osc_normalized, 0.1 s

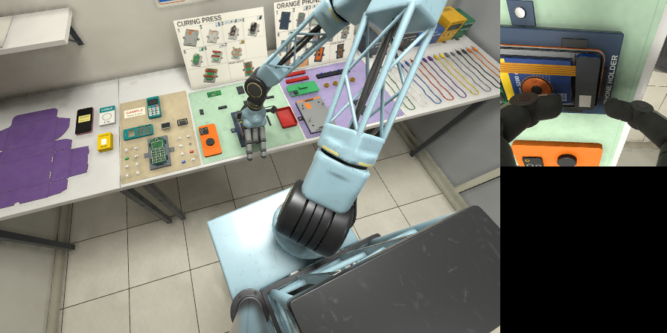R 526 -38 35, 2 16 -99, -99 12 0, 43, tips 0 -34 158, 30 124 157, 0 32 160, -30 124 158. Base. Camera -2 178 831, 42 -18 -89, -39 -92 0

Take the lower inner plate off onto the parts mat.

[-0.005, -0.010, -0.002, 0.000, 0.000, 0.000, 0.44, 0.000, 0.000, 0.000, 0.000, 0.007, -0.008, 0.000, 0.000, 0.000, 0.000, 0.000, 0.000, 0.000, 0.000, 0.000]
